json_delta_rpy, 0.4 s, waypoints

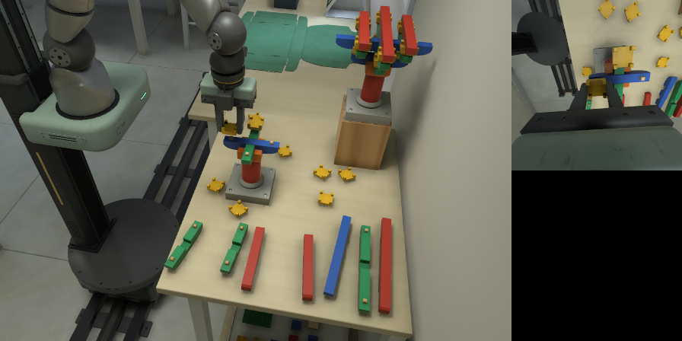R 464 -102 940, 0 0 -100, 100 2 0, 33. Base. Camera 663 -810 1524, -14 70 -70, 98 20 1

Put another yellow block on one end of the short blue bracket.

{"arm": {"position": {"x": 0.5, "y": -0.2, "z": -15.8}, "rotation": {"roll": 0.0, "pitch": 0.0, "yaw": 0.2}, "grip": 0.00}}
